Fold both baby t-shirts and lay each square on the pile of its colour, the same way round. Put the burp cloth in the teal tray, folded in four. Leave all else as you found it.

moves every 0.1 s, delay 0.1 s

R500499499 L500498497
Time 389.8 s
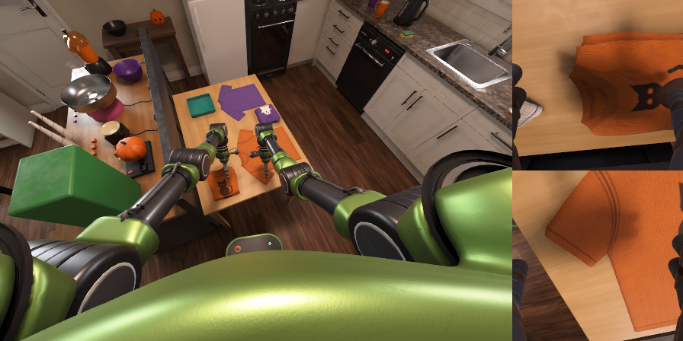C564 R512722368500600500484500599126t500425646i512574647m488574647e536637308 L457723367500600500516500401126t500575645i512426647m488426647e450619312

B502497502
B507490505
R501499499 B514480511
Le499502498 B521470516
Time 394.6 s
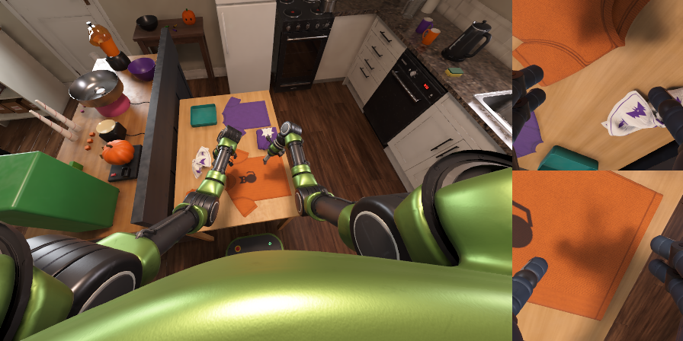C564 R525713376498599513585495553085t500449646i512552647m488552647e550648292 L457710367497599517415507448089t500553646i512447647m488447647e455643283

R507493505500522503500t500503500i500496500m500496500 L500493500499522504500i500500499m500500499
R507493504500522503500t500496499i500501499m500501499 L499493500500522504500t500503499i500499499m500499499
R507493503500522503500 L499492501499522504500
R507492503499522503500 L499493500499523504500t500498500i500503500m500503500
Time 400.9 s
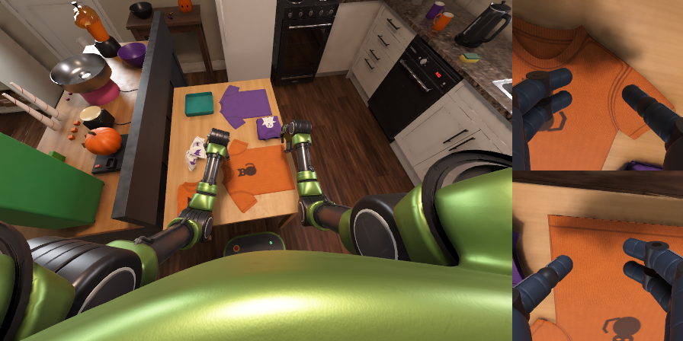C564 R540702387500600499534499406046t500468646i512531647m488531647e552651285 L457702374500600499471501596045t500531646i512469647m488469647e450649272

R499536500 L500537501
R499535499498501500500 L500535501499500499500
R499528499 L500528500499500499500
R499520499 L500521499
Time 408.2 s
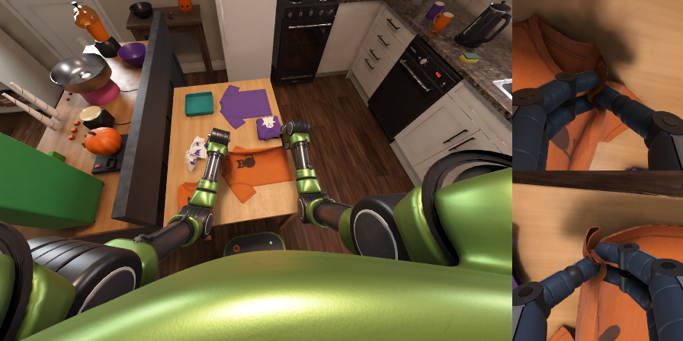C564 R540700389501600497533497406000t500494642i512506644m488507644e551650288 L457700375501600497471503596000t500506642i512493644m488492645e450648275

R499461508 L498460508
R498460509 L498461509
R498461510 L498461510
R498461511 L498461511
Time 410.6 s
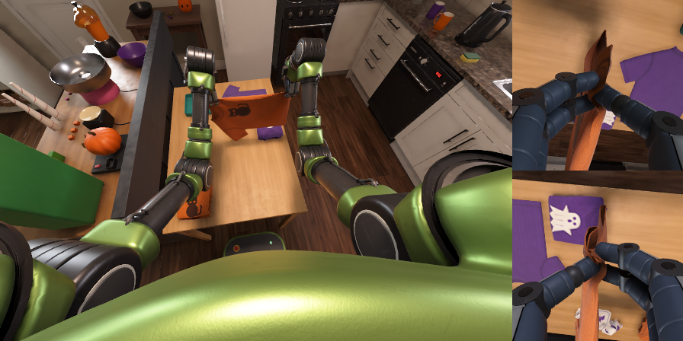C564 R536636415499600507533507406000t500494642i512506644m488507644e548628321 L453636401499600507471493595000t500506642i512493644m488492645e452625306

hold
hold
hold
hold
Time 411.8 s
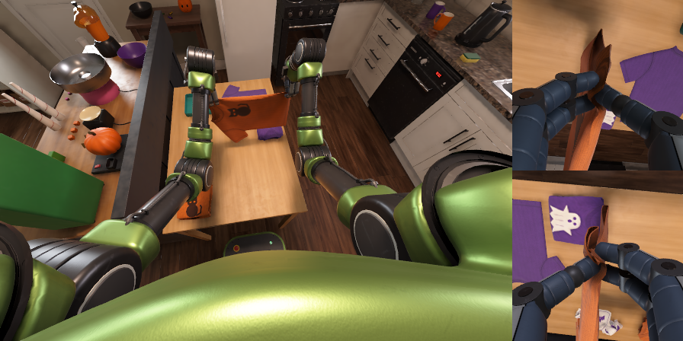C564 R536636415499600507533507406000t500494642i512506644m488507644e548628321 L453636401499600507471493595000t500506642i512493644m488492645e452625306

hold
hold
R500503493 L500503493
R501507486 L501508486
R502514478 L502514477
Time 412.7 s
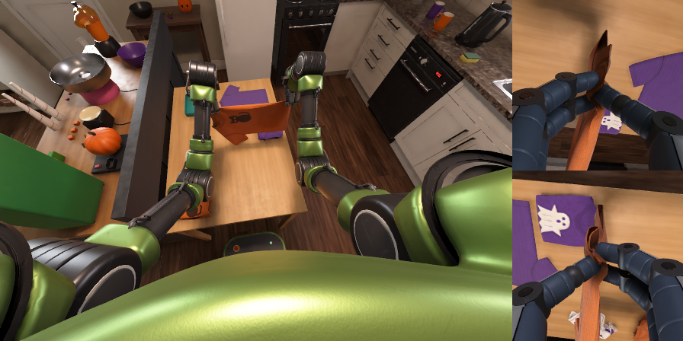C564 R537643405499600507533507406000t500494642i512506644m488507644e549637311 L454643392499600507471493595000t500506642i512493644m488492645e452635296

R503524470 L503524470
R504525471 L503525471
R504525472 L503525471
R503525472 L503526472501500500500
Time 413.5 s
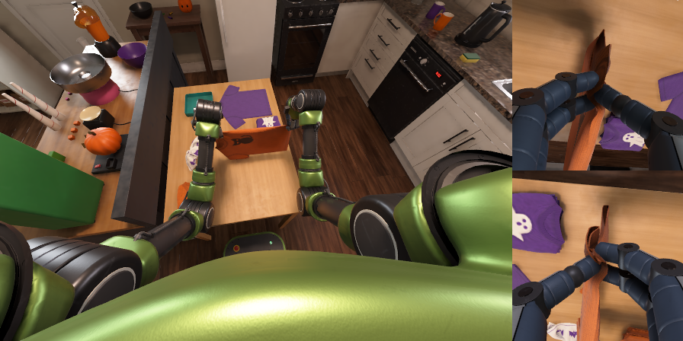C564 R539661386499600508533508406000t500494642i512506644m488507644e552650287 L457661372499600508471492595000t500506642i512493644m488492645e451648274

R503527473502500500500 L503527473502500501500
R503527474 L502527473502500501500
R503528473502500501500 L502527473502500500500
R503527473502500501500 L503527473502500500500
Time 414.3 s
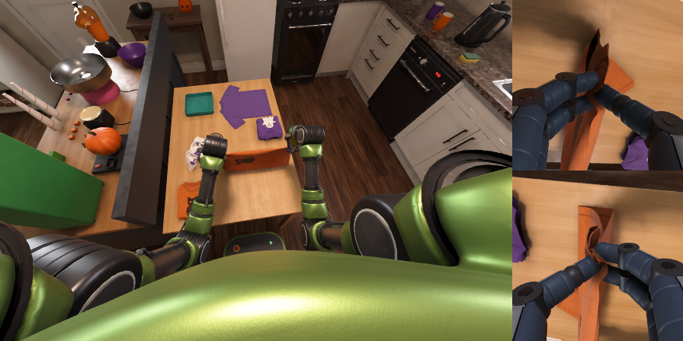C564 R542681368498599512533512406000t500494642i512506644m488507644e554655261 L459680355498599512471488595000t500506642i512493644m488492645e447655249

R503526473502500500500 L503527472502500500500
R503526472502500500500 L502527472502500500500
R503526472502500500500 L502527473502500500500
R503527472502500500500 L502526473502500501500
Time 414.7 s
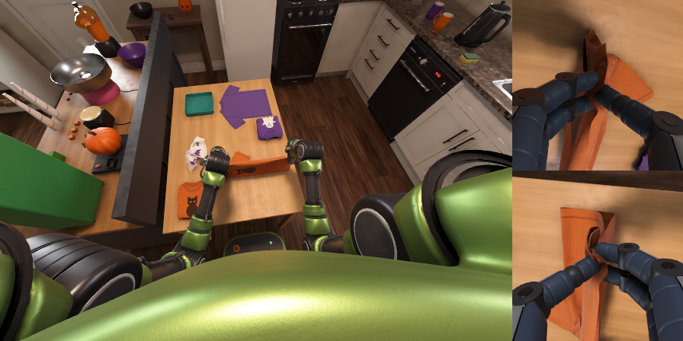C564 R543689360498599514533514407000t500494642i512506644m488507644e554655251 L460689347498599514471486595000t500506642i512493644m488492645e445655240

R503527472502500500500 L503526472502500501500
R503526472502500500500 L503526472502500500500
R503526472502500501500 L503526472502500500500
R503525472503500501500 L503526472502500500500
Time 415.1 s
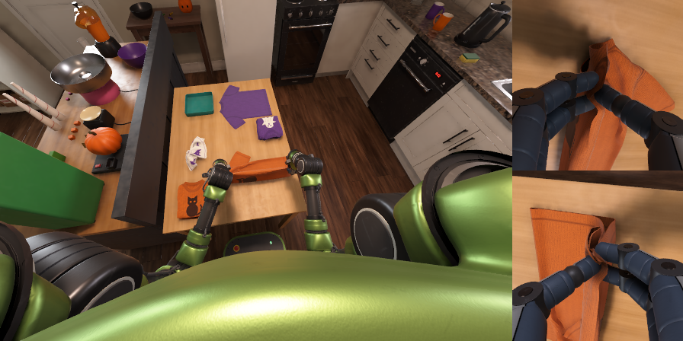C564 R544699350498599517533517407000t500494642i512506644m488507644e555653236 L461700336497598517471483594000t500506642i512493644m488492645e441654227

R503526471 L503526471502500500500
R503525471503500500500 L503526470503500500500
R504524471503500500500 L503525470503500500500
R504522471503500500500 L504522471503500501500
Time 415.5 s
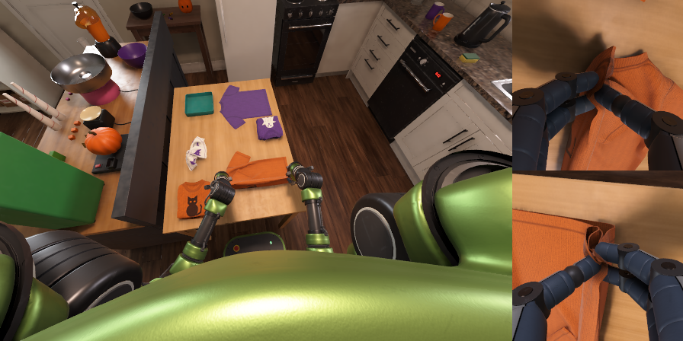C564 R545709340497598520533520408000t500494642i512506644m488507644e554650225 L463709327497598520471480594000t500506642i512493644m488492645e436653218

R504520473503500500500 L504519474503500501500
R504516478 L503516478
R503512484502500500500 L502512483502500500500
R502507490 L501507491
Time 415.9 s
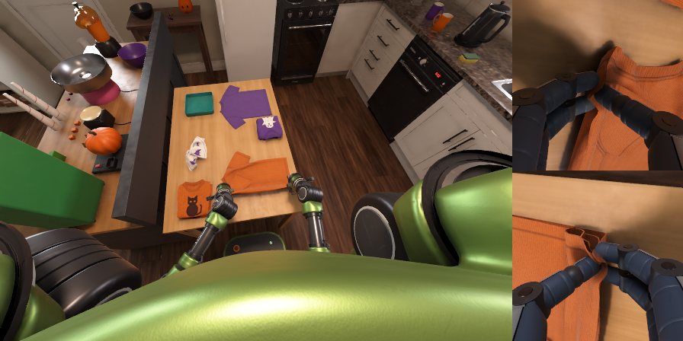C564 R547715332497597523533523408000t500494642i512506644m488507644e553647218 L464715318496597523471477593000t500506642i512493644m488492645e431651214

L501503496
hold
hold
hold
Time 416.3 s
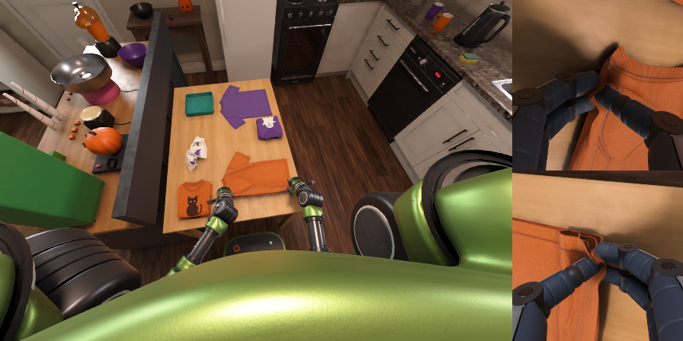C564 R547717330497597524533524409000t500494642i512506644m488507644e553646217 L464717317496597524471476593000t500506642i512493644m488492645e430650213

hold
hold
R500500501 L500500500
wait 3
R500499498 L500500499t500480488
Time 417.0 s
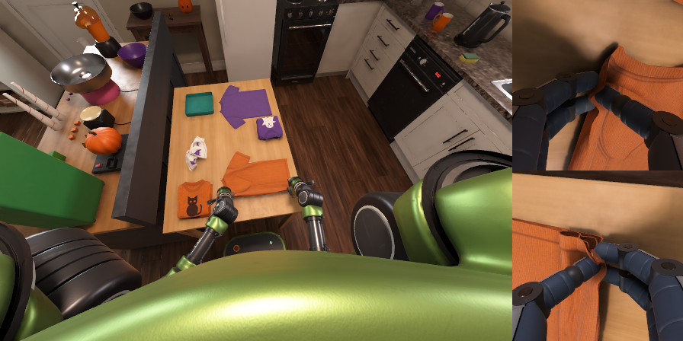C564 R547717330497597524533524409000t500494642i512506644m488507644e553647217 L464717317496597524471476593000t500506642i512493644m488492645e430651213

R500499497t500513493i500490496m500489495 L500500497t500487493i500512495m500512495
R501500496t500499500i500501500m500500499 L501499496t500501500i500500499m500501500
R501500496t500489503i500509502m500508502 L501499496t500510503i500492502m500493502
R501500496t500484504i500514503m500513503 L501499496t500515504i500487502m500488502
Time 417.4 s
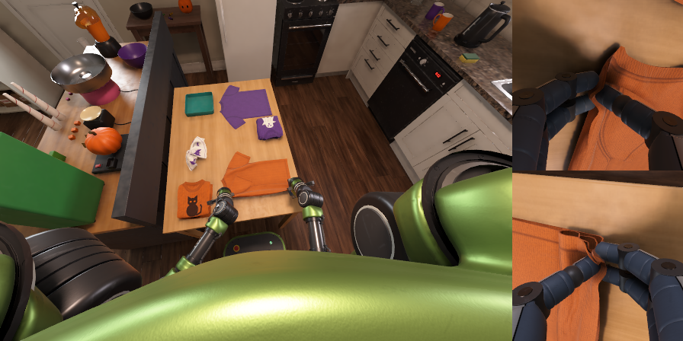C564 R547717329497597524533524409000t500493642i512507644m488508644e553646216 L464717316496597524471476593000t500507642i512492645m488492645e430650213

R500499496t500487504i500511503m500511503 L500500496i500489502m500490501
R500500497t500490502i500510501m500509501 L501500496t500510501i500490501m500490500
R501500497t500496500i500504500 L501500496t500504500i500496500m500496500
R501500496t500495500i500506500m500506500 L501500496t500505500i500495500m500494500
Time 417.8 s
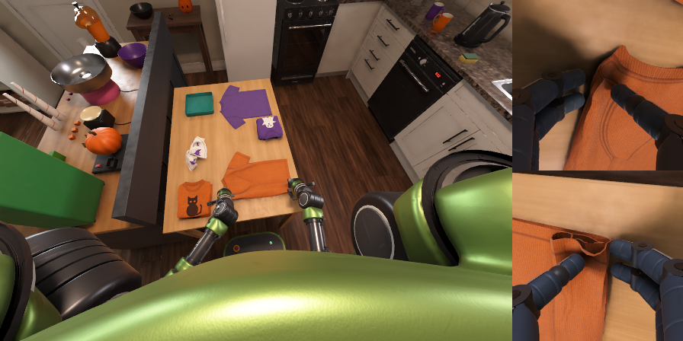C564 R547717328497597524533524409025t500478646i512520647m488520647e553646215 L465717315496597524471476593025t500522646i512479647m488480646e429650212

R501498496i500504500m500504500 L500499497
R500492497 L500492498
R500485498 L500484499
R500475499 L500474499
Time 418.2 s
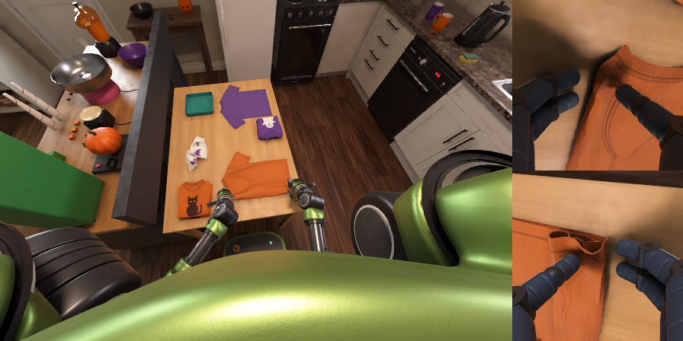C564 R548714327497597524533524409033t500475646i512525647m488524647e552645214 L465714314496597524471476593033t500525646i512476647m488475647e428650212

R500468502 L500468501499500500500
R499466509497500500500 L499466509497500500500
R497469518494500500500 L497469518494500499500
R496476526492500499500 L497476526492500499500
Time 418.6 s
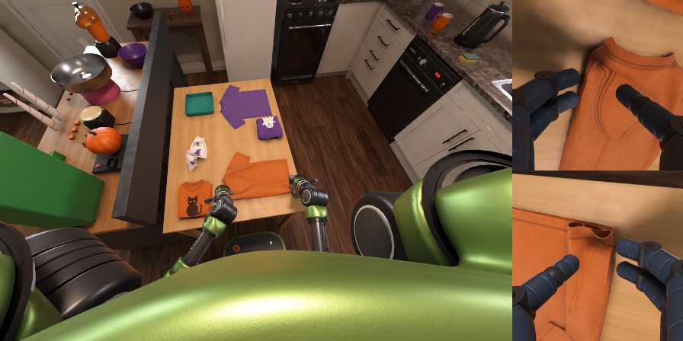C564 R547705329497597522533522408033t500474646i512525647m488525647e553645214 L465705316496597522471478593033t500526646i512476647m488475647e429650212

R496482529491500499500 L496482529491500499500
R496488526492500499500 L496489526492500499500
R497492520494500499500 L497492520494500499500
R498496511496500499500 L498496511
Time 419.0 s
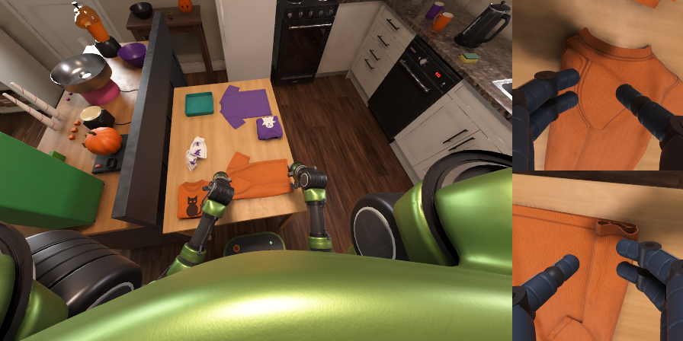C564 R546699337498599512533513406033t500474646i512525647m488525647e554650226 L463699324498599512471488595033t500526646i512476647m488475647e437653220

hold
hold
hold
hold
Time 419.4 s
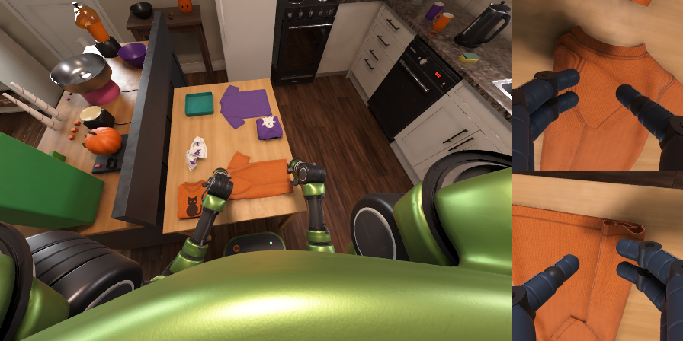C564 R545698339499599510533510406033t500474646i512525647m488525647e555652232 L463698326498599510471490595033t500526646i512476647m488475647e439654224

R500499505i500499500 L502500507499500500500m500501500
R499499510499500500500t500501500m500499500 L504500517t500499500i500501500
R498500517498500500500 L507500529498500500500
R498501522497500500500 L509500537497500500500
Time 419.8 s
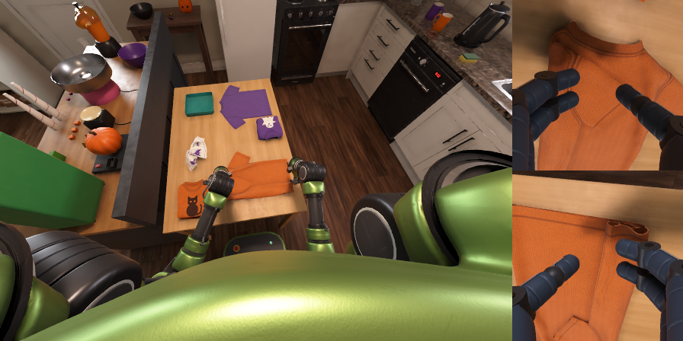C564 R545698343499600509533509406032t500475646i512524647m488524647e555653235 L464698331498600509471491595032t500525646i512476647m488476646e441655229

R498502526497500500500t500501500i500498500m500499500 L510500542497500499500t500496499i500503500m500503500
R498503527497500499500i500499500 L510501544497500499500t500498500i500502500m500502500
R497504526497500499500t500504499i500497499m500497499 L509502544497500499500t500496499i500503499
R497504525497500499500t500501500i500499500m500499500 L509503543497500499500t500499500i500501500
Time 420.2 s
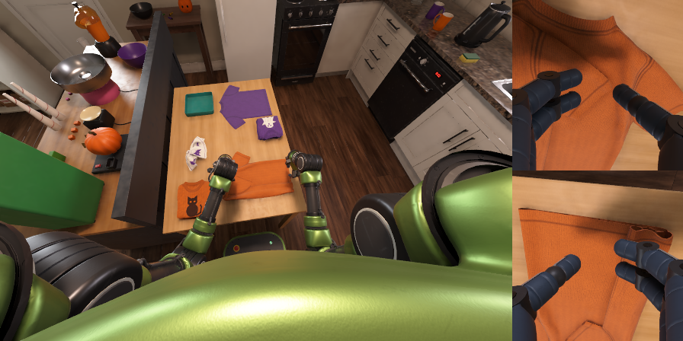C564 R544699351499600505533505406029t500476646i512523646m488523647e554655246 L467699346499600505471495596027t500522645i512478646m488478646e447655245

R497505525497500500500t500504499i500497499m500497499 L509503542497500500500t500501500
R497506525497500500500t500499500i500500501m500499500 L509504542498500500500
R497507525497500500500 L508505543498500500500
R498508525 L508506543498500499500
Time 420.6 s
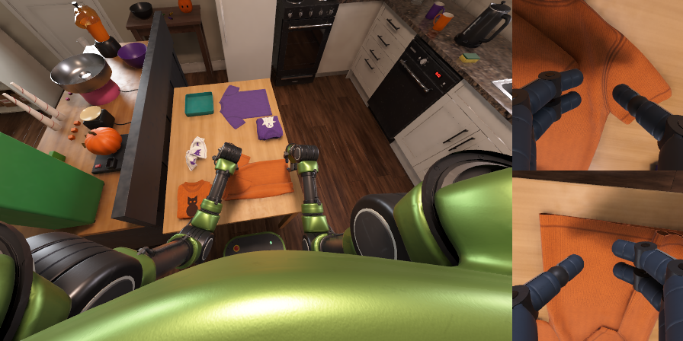C564 R543701359500600501533501406026t500478645i512522646m488521646e554655255 L470701359499600501471499596027t500523645i512479647m488478646e450653257

R498511524498500499500 L507509542498500499500
R498514524 L506514540
R497518522498500499500 L505520537499500500500
R497521519 L504524533499500500500
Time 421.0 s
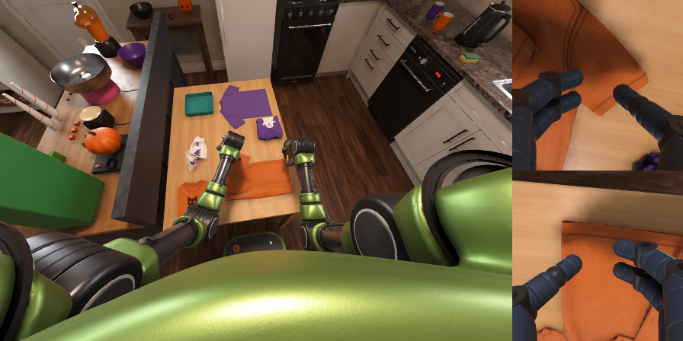C564 R543706368500600499533499406028t500477645i512522647m488521646e553655264 L472705374500600498471502596027t500523645i512479647m488478646e454648273

R498526514499500500500 L503529525
R499528509 L502531516
R499524504 L501526507
R499518500 L500518501
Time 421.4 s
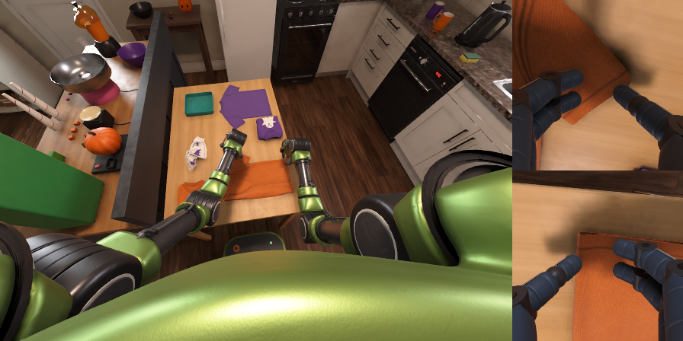C564 R542715373501600497533497406028t500477645i512522647m488521646e553654271 L473715382500600497471503596027t500523645i512479647m488478646e457642284

R499511499 L500511499
R500507499 L500507498
hold
Ri500500499
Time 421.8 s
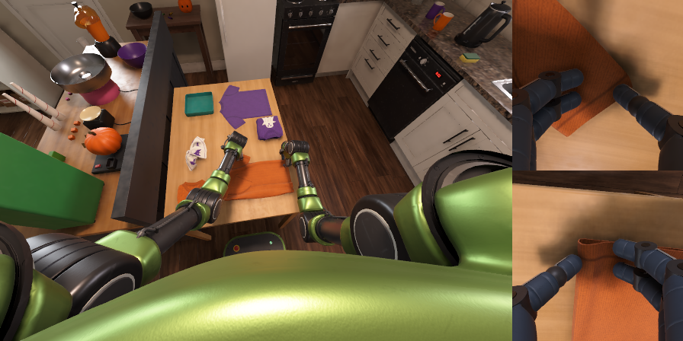C564 R542719373501600497533497406028t500477645i512522647m488521646e553654272 L473719383500600498471502596027t500523645i512479647m488478646e457641286

hold
Lt500500501
Ri500499500m500501500
Rt500501500i500500501m500499500 Lt500500501i500499500
Rt500504499i500498500m500497500
Rt500507498i500495499m500495499
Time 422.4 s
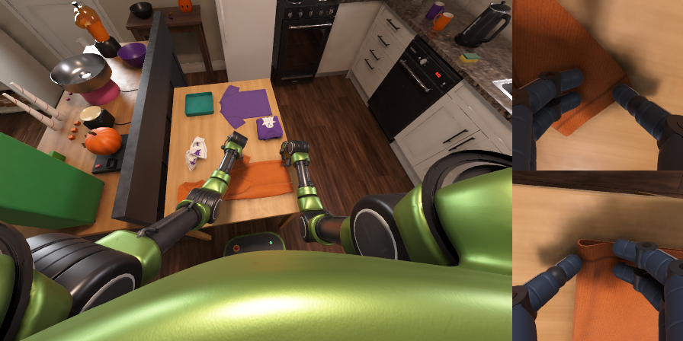C564 R542719373501600497533497406027t500477645i512522646m488521646e553654272 L473719383500600498471502596027t500522646i512478647m488478646e457641287

hold
Rt500503499
Rt500500501i500499500m500499500
Rt500498501i500501501
Rt500500501i500500501m500499500 Lt500499500i500501500
Lt500494498i500504499m500504499
Lt500489496i500508498m500508498
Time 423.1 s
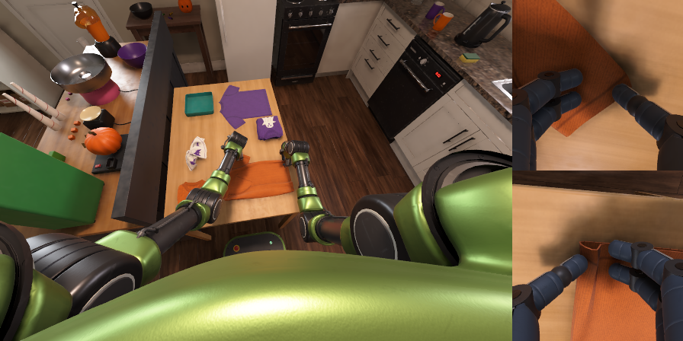C564 R542719373501600497533497406018t500482644i512518646m488517646e553654272 L473719383500600498471502596026t500522645i512478647m488478646e457641286

Lt500487495i500510497m500510497
Rt500499500 Lt500492497m500507498
Lt500496499i500504499
Rt500503499i500498500m500497500 L499499500t500500501m500502500
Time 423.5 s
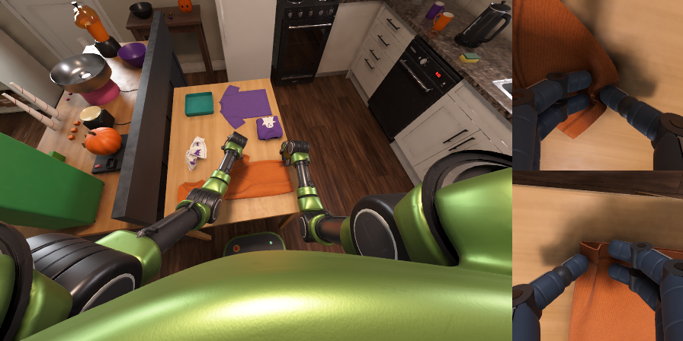C564 R542719373501600497533497406018t500482645i512518646m488517645e553654272 L473720383500600498471502596005t500510641i512488644m488487644e457641286

Rt500507498i500495499m500495499
Rt500512495i500490497m500491497 Lt500496499i500504499m500505499
Rt500516493i500486495m500487495 Lt500494498i500505499
Rt500515493i500487495m500487495 Lt500489495i500509497m500509497
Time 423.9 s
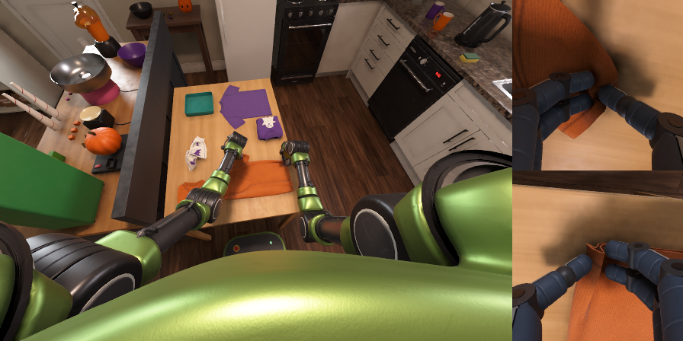C564 R542719373501600497533497406003t500491641i512512644m488510644e553654272 L473720383500600498471502596001t500508641i512490644m488489644e457641286

Rt500511495i500490496m500490496 Lt500490496i500508497m500509497
Rt500512494i500489496m500488496 Lt500490496i500509497m500510497
Rt500513493 Li500509497
Rt500517491i500486494m500484493 Lt500486492i500513495m500514494
Rt500518490i500485493m500484492 Lt500485491i500514494m500515493
Lt500482490i500515493m500516492
Rt500518490m500483492 Lm500516492
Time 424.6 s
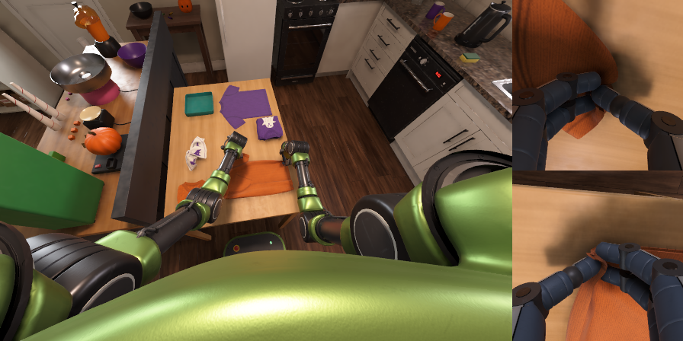C564 R542719373500600497533497406000t500494641i512507643m488507644e553654272 L473720383500600498471502596000t500503641i512494644m488492644e457641286

Li500515492
Lt500482489m500517492
Rt500519490i500485493 Li500516492
hold
Rt500519489
Ri500484492m500482491
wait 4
R499499498
L499499498
hold
hold
hold
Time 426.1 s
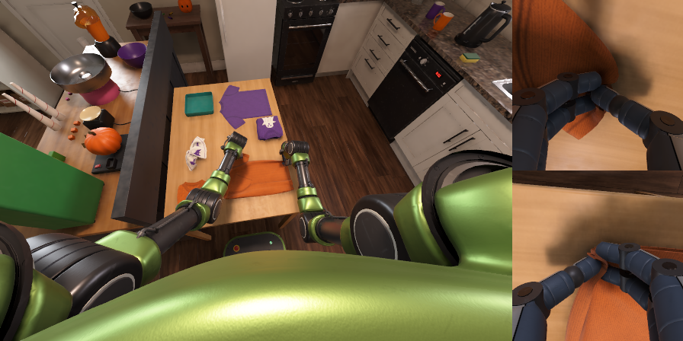C564 R542719373500600497533497406000t500495641i512507644m488508644e553654272 L473720383500600498471502596000t500503641i512494644m488492644e457641286

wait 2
R500497499 L500494498
R500495499 L500488497
R500492498 L500480495
R500490498 L501475492
R500490497501500500500 L501472489501500500500
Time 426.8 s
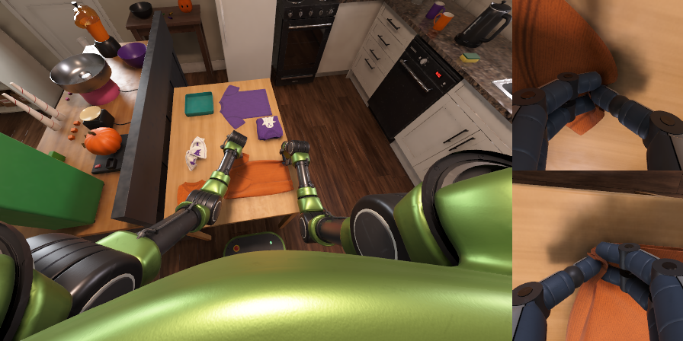C564 R542718373500600497533497406000t500495641i512507644m488508644e553654271 L473716382500600498471502596000t500503641i512495644m488492644e457642284

R500490496502500500500 L502473486502500500500
R500491495504500501500 L502476483503500500500
R500492494505500501500 L502479482504500501500
R500494495505500501500 L502484484505500501500
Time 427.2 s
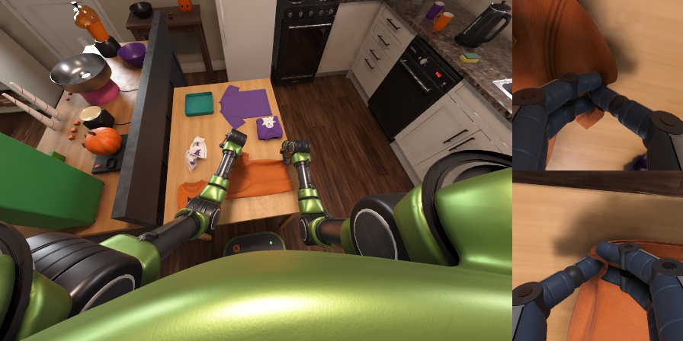C564 R542715372500600500533500406000t500495641i512507644m488508644e553654268 L474706377500600501471500596000t500503641i512495644m488492644e455647276

R500496496504500500500 L501489487504500501500
R500498498 L500494492
L500497496
hold
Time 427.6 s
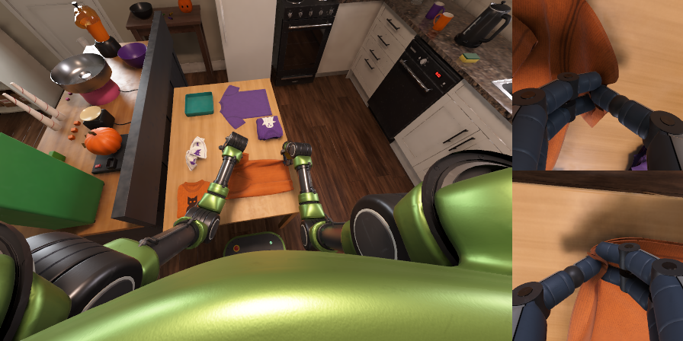C564 R542713371500600505533504406000t500495641i512507644m488508644e553655266 L474703374499600505471495596000t500503641i512495644m488492644e455649272

hold
hold
hold
R500498497501500501500 L500496494501500500500
